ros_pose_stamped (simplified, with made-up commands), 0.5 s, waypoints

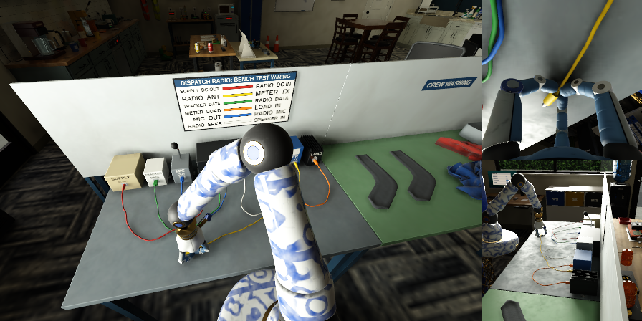R 346 249 0, 0 1 -100, -96 -26 -1, 5, tips 0 -15 131, 4 3 130, -10 7 130. Base. Head -10 42. Camera 22 137 721, 73 -13 -67, -17 -99 0
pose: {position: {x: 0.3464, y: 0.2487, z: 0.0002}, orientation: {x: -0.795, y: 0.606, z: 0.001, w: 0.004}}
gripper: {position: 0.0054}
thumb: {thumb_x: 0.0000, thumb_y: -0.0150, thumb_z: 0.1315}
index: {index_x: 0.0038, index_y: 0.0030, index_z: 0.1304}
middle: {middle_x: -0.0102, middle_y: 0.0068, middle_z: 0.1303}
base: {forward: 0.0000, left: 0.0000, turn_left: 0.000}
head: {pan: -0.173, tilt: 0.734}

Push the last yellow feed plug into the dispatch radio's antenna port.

pose: {position: {x: 0.3494, y: 0.2465, z: 0.0379}, orientation: {x: -0.790, y: 0.613, z: 0.001, w: 0.004}}
gripper: {position: 0.0000}
thumb: {thumb_x: 0.0000, thumb_y: -0.0089, thumb_z: 0.1285}
index: {index_x: -0.0021, index_y: -0.0010, index_z: 0.1265}
middle: {middle_x: -0.0039, middle_y: 0.0029, middle_z: 0.1264}
base: {forward: 0.0001, left: 0.0000, turn_left: 0.000}
